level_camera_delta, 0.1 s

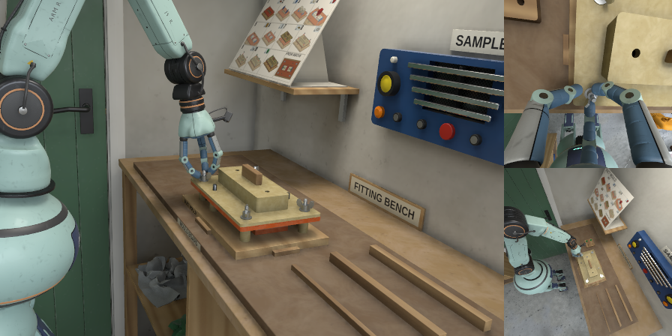R -97 364 1175, 21 98 0, 1 -1 -100, 22, tips 0 -18 146, 16 6 146, -17 13 148. Base. Camera 475, 2 29 96, 100 -6 0

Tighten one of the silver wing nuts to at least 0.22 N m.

R497503499493462501512t500500500i502532502m512470485 B500500500
